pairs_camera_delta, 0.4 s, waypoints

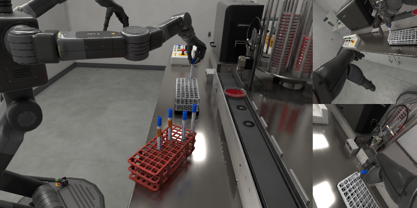R 180 -211 1147, -6 84 54, 90 -19 40, 6, tips 15 36 125, 24 57 126, 6 57 126, -9 40 66, -21 39 59. L -186 -355 1092, -1 89 45, -79 27 -55, 96, tips 15 12 123, 21 -106 124, 4 -106 125, -13 -107 122, -28 -104 102. Camera 506, 0 -89 -45

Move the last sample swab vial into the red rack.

R: position x=+1 y=-17 z=-8 grip=-6 thumb thumb_x=+0 thumb_y=+4 thumb_z=-2 index index_x=-1 index_y=-2 index_z=-1 middle middle_x=+0 middle_y=-1 middle_z=-1 ring ring_x=-1 ring_y=+1 ring_z=-2 little little_x=+0 little_y=+0 little_z=-1 | L: position x=+0 y=+0 z=+0 rotation rx=+0.0 ry=+0.0 rz=-0.1
